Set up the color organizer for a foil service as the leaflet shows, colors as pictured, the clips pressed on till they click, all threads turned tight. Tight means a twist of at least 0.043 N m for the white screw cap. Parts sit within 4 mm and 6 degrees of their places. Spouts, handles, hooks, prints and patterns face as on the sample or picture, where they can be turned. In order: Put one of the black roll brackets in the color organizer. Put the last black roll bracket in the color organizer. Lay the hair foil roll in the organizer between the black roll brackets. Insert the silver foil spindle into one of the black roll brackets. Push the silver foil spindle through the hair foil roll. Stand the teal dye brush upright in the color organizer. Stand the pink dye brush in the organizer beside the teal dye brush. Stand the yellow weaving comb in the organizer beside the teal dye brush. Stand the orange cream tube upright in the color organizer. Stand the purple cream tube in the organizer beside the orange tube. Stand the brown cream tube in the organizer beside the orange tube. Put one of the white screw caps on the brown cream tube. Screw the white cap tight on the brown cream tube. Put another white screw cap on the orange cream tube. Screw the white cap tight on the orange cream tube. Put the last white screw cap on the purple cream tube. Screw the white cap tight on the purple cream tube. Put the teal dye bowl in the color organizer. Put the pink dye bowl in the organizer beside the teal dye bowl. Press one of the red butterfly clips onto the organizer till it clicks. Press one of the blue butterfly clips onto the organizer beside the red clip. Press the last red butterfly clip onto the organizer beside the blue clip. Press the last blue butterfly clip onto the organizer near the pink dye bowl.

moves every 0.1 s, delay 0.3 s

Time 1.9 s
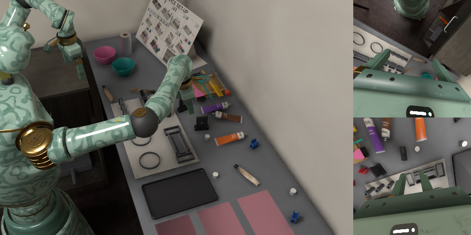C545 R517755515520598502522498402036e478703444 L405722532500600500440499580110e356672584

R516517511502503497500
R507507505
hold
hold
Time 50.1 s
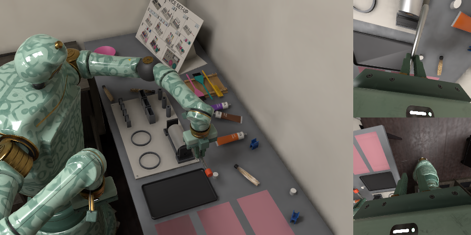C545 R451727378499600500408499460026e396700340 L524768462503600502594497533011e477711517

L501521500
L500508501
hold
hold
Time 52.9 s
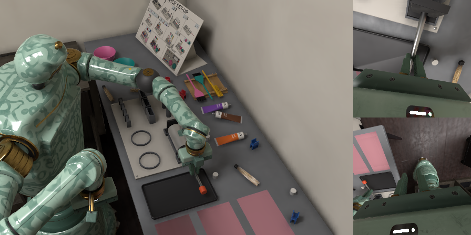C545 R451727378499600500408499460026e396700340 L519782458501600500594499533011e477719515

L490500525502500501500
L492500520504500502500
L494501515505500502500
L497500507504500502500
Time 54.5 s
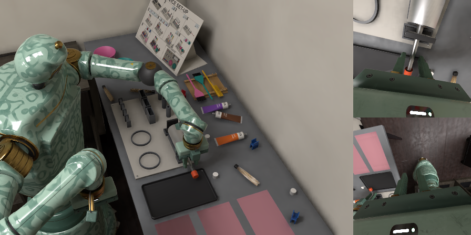C545 R451727378499600500408499460026e396700340 L517783465498600506595500533033e479719524

hold
hold
L500499501
hold
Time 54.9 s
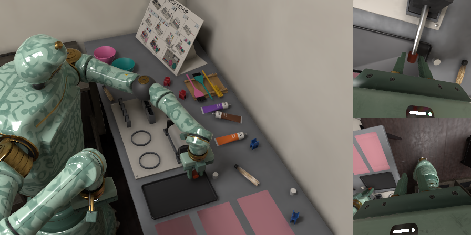C545 R451727378499600500408499460026e396700340 L520784455498600506595500533033e474720506

L500499499500500500494
hold
L499500500500500500494
hold
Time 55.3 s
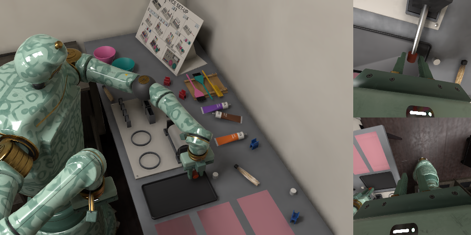C545 R451727378499600500408499460026e396700340 L520784455498600506595500533031e474720506

L500500501500500500494
hold
L500499501500500499494
L499498504499500499500
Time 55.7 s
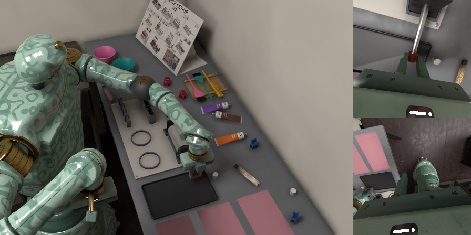C545 R451727378499600500408499460026e396700340 L520784455498600506595500532022e474720505

L497497507497500499500
L497495509496500499500
L496495510496500499500
L494497516
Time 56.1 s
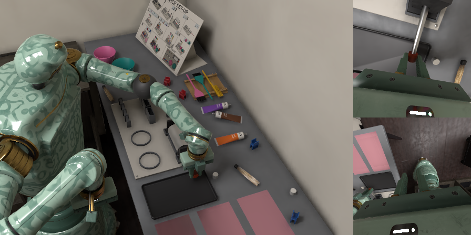C545 R451727378499600500408499460026e396700340 L520783456499600505595499533022e474720507

L491498523499500500500
L490499526
L491499524
L493500517
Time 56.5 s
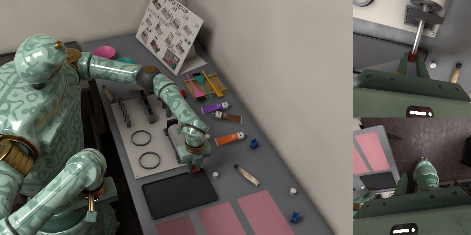C545 R451727378499600500408499460026e396700340 L518782461501600501594499533022e478719519

L495500512
L495500510
L496499511
L496499511
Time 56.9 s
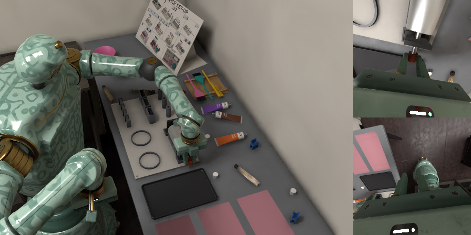C545 R451727379499600500408499460026e396700340 L515782470501600500594499533022e479719531

L496499510
L497499507
hold
hold
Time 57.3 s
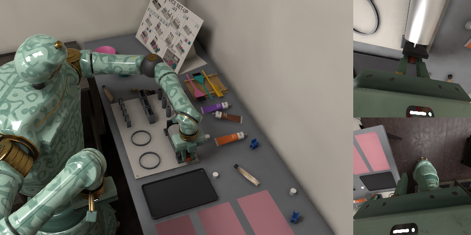C545 R451727379499600500408499460026e396700340 L513782474500600500594499533022e480718536

hold
L499500500500500500514
hold
hold
hold
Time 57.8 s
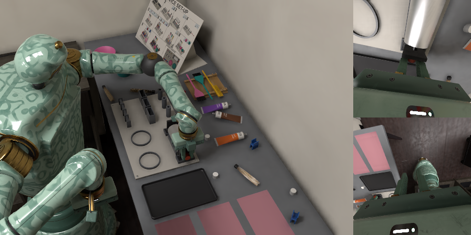C545 R451727378499600500408499460026e396700340 L513782475500600500594500533022e479718538

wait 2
L500494498
L501487497
L502478495
L502472494
L500465498
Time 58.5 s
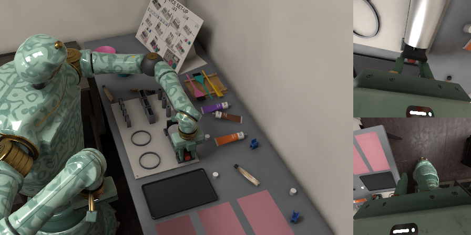C545 R451727379499600500408499460026e396700340 L513782475500600500594500533036e479718538

L496462505
L489462520
L483464533
L481466540
